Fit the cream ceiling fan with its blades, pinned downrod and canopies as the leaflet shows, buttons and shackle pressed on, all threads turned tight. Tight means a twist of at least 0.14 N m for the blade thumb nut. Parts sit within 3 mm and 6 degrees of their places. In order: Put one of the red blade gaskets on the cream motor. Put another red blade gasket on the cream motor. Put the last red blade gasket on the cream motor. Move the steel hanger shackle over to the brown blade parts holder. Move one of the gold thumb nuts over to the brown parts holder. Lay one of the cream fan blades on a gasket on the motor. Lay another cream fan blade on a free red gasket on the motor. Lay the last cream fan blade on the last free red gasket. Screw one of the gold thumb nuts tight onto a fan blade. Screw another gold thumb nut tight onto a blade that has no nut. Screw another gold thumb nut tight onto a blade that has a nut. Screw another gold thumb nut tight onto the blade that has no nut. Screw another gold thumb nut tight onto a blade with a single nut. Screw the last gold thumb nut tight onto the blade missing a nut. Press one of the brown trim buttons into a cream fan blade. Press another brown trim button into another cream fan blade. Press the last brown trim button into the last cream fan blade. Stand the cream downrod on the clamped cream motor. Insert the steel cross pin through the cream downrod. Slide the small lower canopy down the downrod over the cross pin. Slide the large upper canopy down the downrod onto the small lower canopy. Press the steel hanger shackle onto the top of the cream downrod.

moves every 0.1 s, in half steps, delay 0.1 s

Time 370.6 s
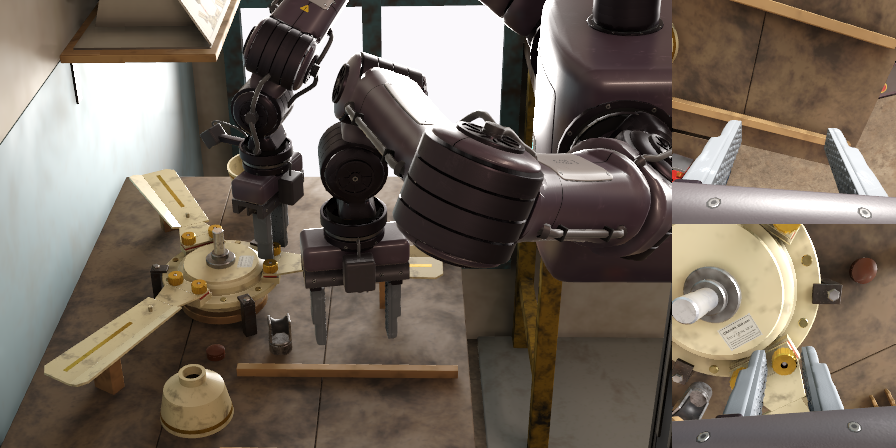C530 R475696569500600501546500589027e518593621 L502681496500600501599500512068e525598427

R502498501500398500500
R502500501500400500500e498502499
R503498499500400500500
R504500502500398500500e497506501
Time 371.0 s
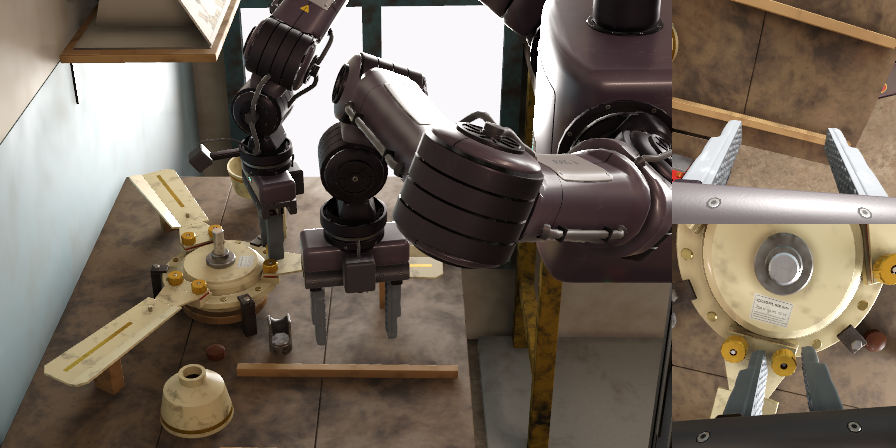C530 R475697569500600500461499592027e518593621 L502681496500600501599500512068e525598427

R502498501500398500500
R502500501498400499500e499500497
R502498501500400500500e499504502
R502498501500398500500e497506501
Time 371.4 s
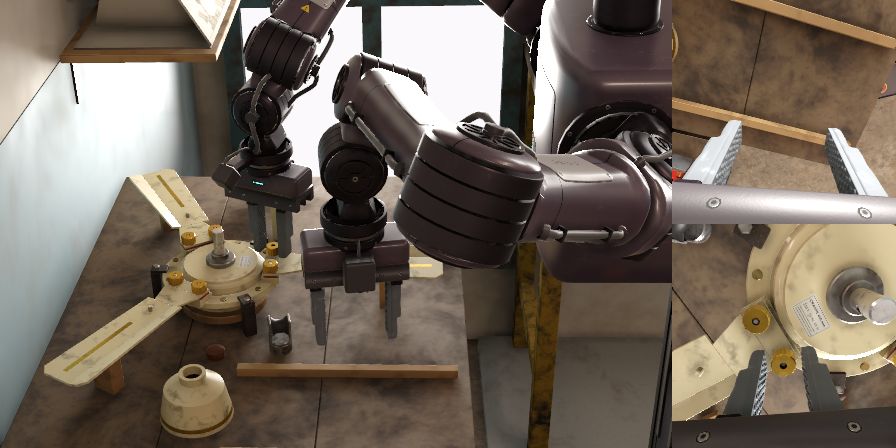C530 R475697569500600500412500547027e518593621 L502681496500600501599500512068e525598427

R502498501500398500500e497504501
R502498501500404500482
R503500499500420500500
R503500499500442500500
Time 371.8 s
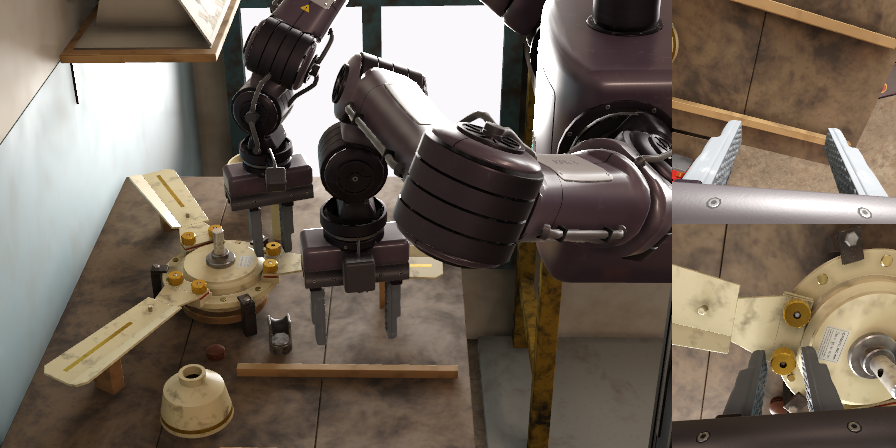C530 R475697569500600500406500465027e518593621 L502681496500600501599500512068e525598427

R504498502500470500500
R502498501
hold
hold
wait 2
